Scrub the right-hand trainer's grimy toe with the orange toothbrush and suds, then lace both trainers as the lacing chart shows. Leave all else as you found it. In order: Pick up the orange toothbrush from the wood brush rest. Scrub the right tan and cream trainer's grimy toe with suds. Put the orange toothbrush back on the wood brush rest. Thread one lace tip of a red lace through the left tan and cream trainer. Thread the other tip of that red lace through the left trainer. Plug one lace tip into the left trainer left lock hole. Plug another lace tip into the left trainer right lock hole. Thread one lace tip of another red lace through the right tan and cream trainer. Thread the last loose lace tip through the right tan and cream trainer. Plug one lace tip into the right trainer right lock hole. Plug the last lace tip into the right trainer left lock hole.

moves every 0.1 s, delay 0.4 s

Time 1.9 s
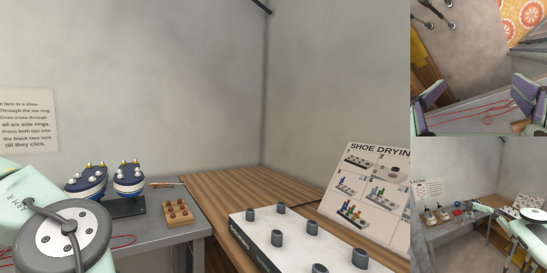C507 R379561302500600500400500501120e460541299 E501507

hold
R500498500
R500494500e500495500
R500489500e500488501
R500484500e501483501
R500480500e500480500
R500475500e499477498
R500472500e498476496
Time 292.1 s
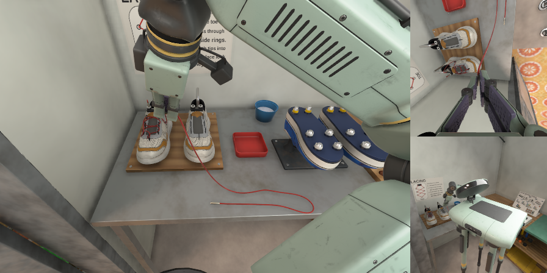C542 R483542322475589539486537408005e572537278 E483541

R443476497503508510500e454477522
R447490497498512511500e452487529
R455508498491517510500e454497531
R473532499483522508500e469508527
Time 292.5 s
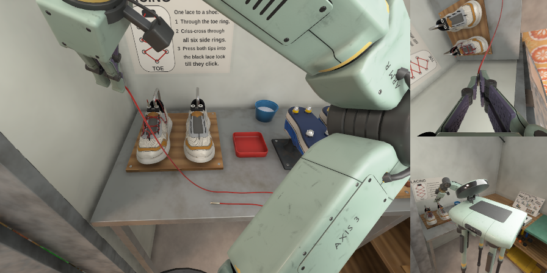C542 R462527321469582549475542413005e556526291 E483541

R490551499478526506500e483518525
R499560499476528505500
R500561500476531503500
R502553504478534503500e495519515
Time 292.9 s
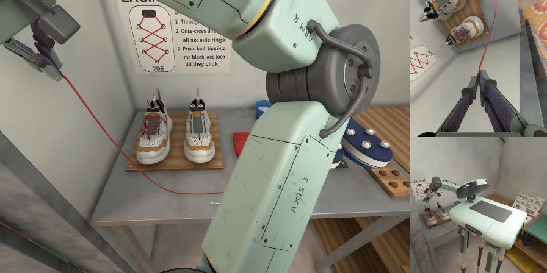C542 R440523320467580551454534418005e537520303 E483541

R504545509479538503500e497518514
R507538515482541503500
R508531517485543503500e502509505
R508527517487543502500e500514508
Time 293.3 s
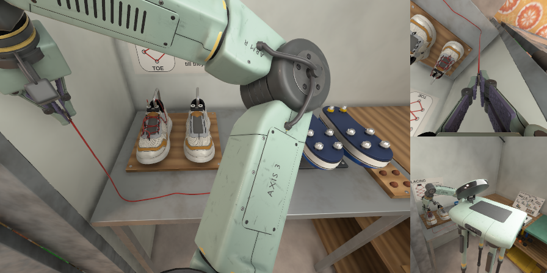C542 R437547319479592533422505438005e532527310 E483541

R509529518488543500500
R514534517490544499500
R521537514492543499500e516512499
R529541510495538500500e525524500
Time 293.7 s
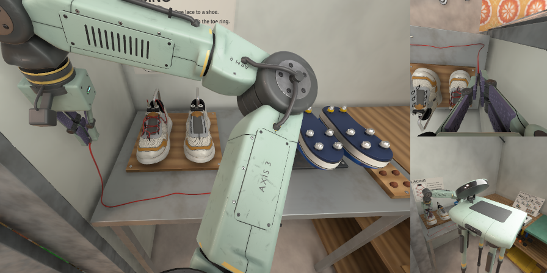C542 R440564325490598516401490494005e532533315 E483541

R534543506497533500500
R537544503498531500500
R537544502498530499500
R537544503498530499500
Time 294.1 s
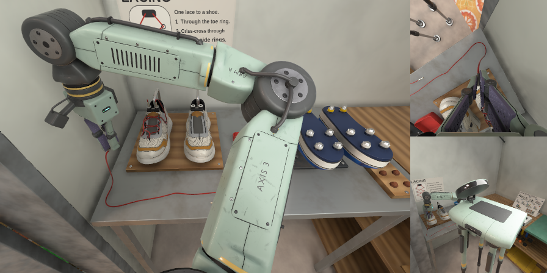C542 R445576331497600506413494549005e535537316 E483541

R537543503498529500500e530511480
R538537503499524500500
R538529502500518499500
R539524502500513499500
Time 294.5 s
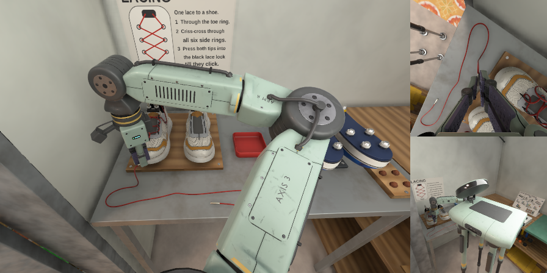C542 R459595334498600502448497585005e549546312 E483541

R536518501500508500500e524508475
R531515501500505500500e519500476
R524514501500503499500e512498483
R513509500e507500491
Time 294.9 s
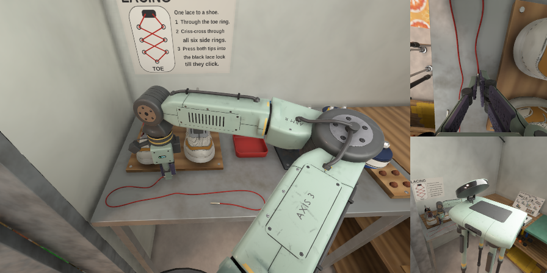C542 R475612335500600500484500599005e562551302 E483541

R504504500500501500500e502500497
hold
hold
R500500500500499500510
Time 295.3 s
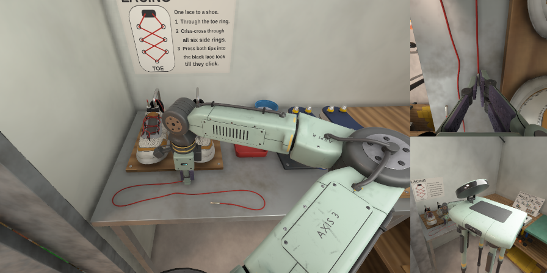C542 R491620336500600500496500600005e570553293 E483541

R500500500500500500506
R500500500500500500500
hold
R499496500500495500524
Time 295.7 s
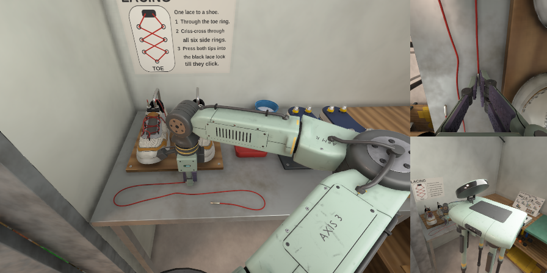C542 R492621336500600500497500600005e571553292 E483541

R499489500500486500500
R498487500500474500500
R498493500500464500500
R497499501500458500500e500511505
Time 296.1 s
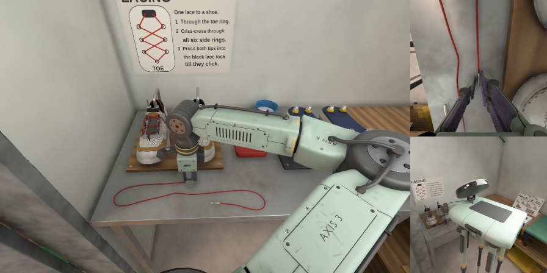C542 R492621336500600500496500600012e571553292 E483541

R497500501500456500500
R497499500500456500500
R498500499500456500500e499509504
R497500500500456500500
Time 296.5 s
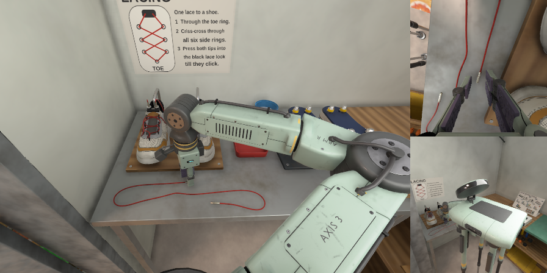C542 R491617336500600500462500593033e571555293 E483541

R497500500500456499500
R497500500500456500500
R497500500500456500500e499510504
R497500500500455500500
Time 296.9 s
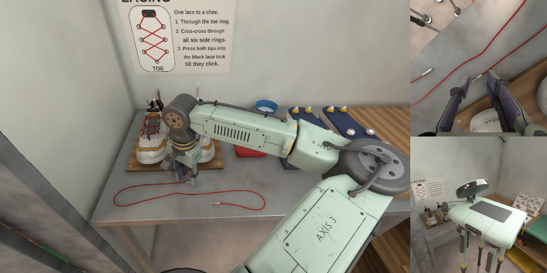C542 R490617335499600500413500550036e571560295 E483541

R498499500500456500500e499507503
R498499500500455500500
R497500500500456500500
R497500500500457500500e498508504
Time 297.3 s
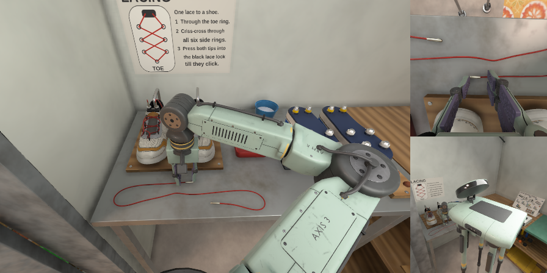C542 R489617335500600500400500495036e570565297 E483541

R497500500500456500500
R497500500500456500500e498502503
R497500500500456500500e499489500
R498499500501465500500
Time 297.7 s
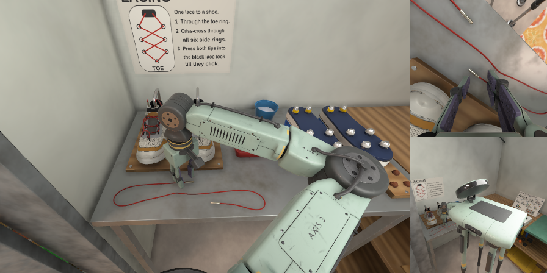C542 R488617336500600500430500428036e569569299 E483541

R499499500500484500500
R500500500500496500500
hold
hold
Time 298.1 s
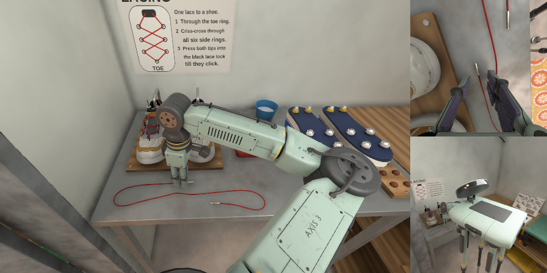C542 R486617335500600500489500401036e568568300 E483541

R500506500500500500479e501499499
R500512500500499500500
R501512500
R500509500500500500469
